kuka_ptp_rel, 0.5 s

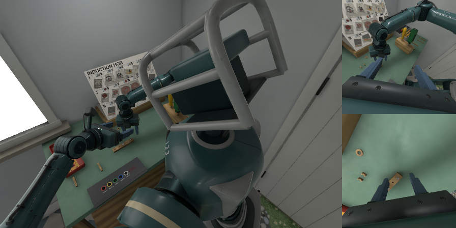R joints 88 34 -102 91 89 -76 115, 492 -150 797, 0 1 -100, -84 -54 0, 55. L joints 84 49 -75 125 106 -42 -15, 377 -6 1025, 8 -86 -50, -100 -9 0, 86. Torso joints 314. Base. Camera -21 282 1488, 38 -64 -67, -88 -48 -3

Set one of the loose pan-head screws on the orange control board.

R: PTP_REL {A1 -0.84, A2 -1.59, A3 -0.03, A4 -0.28, A5 -0.99, A6 0.67, A7 1.12}
L: PTP_REL {A1 -0.05, A2 0.06, A3 0.04, A4 -0.02, A5 0.09, A6 -0.01, A7 -0.12}
